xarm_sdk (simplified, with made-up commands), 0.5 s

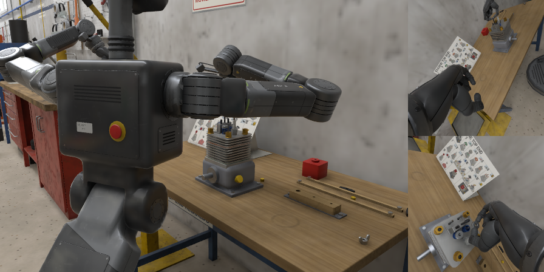R 418 -149 1007, -1 0 -100, 100 4 -1, 7, tips 18 31 106, 18 61 107, 7 44 64, -10 42 57, -22 41 52. L 412 363 1114, 0 0 -100, -50 87 0, 12, tips 17 -28 106, 17 -67 108, 6 -43 74, -10 -40 66, -21 -39 59. Base. Camera -688 -572 1233, 87 42 -24, 43 -90 -1
right.set_servo_cartesian([418.2, -149.1, 1006.8, -179.7, 0.0, 92.1])
right.set_gripper_position(62)
right.move_thumb(18.4, 30.9, 106.3)
right.move_index(17.9, 61.4, 107.5)
right.move_middle(6.8, 44.5, 64.4)
right.move_ring(-9.8, 42.3, 57.0)
right.move_little(-21.7, 41.3, 51.9)
left.set_servo_cartesian([412.0, 362.5, 1113.5, 179.7, -0.1, -150.1])
left.set_gripper_position(108)
left.move_thumb(17.2, -27.7, 106.1)
left.move_index(17.2, -66.8, 108.0)
left.move_middle(6.3, -43.0, 73.7)
left.move_ring(-10.1, -40.1, 66.0)
left.move_little(-21.3, -39.3, 59.2)
base.move(0.0, 0.0, 0.0)

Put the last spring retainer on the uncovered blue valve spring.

right.set_servo_cartesian([418.7, -149.1, 982.2, -179.7, -0.2, 92.4])
right.set_gripper_position(30)
right.move_thumb(17.7, 32.8, 105.2)
right.move_index(18.3, 56.6, 104.9)
right.move_ring(-9.8, 42.5, 56.7)
right.move_little(-21.5, 41.3, 51.9)
left.set_servo_cartesian([412.1, 362.5, 1113.5, 179.7, 0.0, -150.1])
left.set_gripper_position(109)
left.move_thumb(17.1, -27.6, 106.1)
left.move_index(17.5, -66.1, 107.9)
left.move_middle(6.3, -43.4, 73.4)
left.move_ring(-10.2, -40.6, 65.3)
left.move_little(-21.3, -39.7, 58.9)
